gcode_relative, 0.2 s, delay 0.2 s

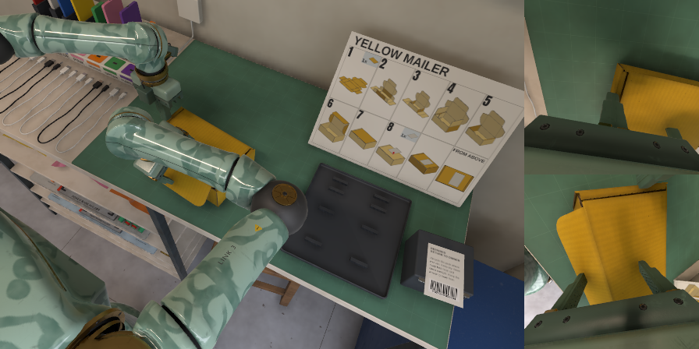R 485 6 78, 43 -3 -90, 90 -4 43, 93. L 575 122 83, 1 -5 -100, -5 -100 5, 0. Base. Camera 171 -353 747, 49 23 -84, 51 -85 7

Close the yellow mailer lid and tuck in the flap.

T1 G91 G1 X4.5 Y-0.4 Z14.0 A-0.1 B2.2 C-0.2 S82.7
